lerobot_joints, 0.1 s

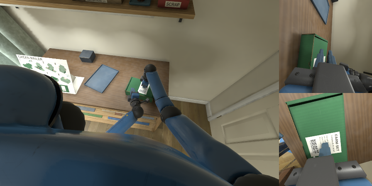R joints -35 39 55 6 -87 -56, 560 145 94, 3 14 -99, 100 1 3, 0. L joints -28 -19 114 -62 -64 145, 463 212 139, 79 48 -39, 47 -5 88, 16. Torso joints 765. Base. Camera 91 23 833, 47 16 -87, 33 -94 0
{"right_j1.pos": -34.7, "right_j2.pos": 39.2, "right_j3.pos": 54.5, "right_j4.pos": 5.8, "right_j5.pos": -87.5, "right_j6.pos": -56.1, "right_grip.pos": 0, "left_j1.pos": -28.0, "left_j2.pos": -19.0, "left_j3.pos": 114.3, "left_j4.pos": -61.5, "left_j5.pos": -64.5, "left_j6.pos": 145.0, "left_grip.pos": 17, "t1.pos": 764.8, "forward.pos": 0.0, "left.pos": 0.0, "turn_left.pos": 0.0}

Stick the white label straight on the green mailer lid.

{"right_j1.pos": -34.8, "right_j2.pos": 39.1, "right_j3.pos": 52.8, "right_j4.pos": 5.9, "right_j5.pos": -85.9, "right_j6.pos": -56.2, "right_grip.pos": 0, "left_j1.pos": -15.5, "left_j2.pos": -24.6, "left_j3.pos": 119.6, "left_j4.pos": -54.6, "left_j5.pos": -50.5, "left_j6.pos": 134.6, "left_grip.pos": 60, "t1.pos": 764.8, "forward.pos": -0.1, "left.pos": -0.1, "turn_left.pos": 0.0}
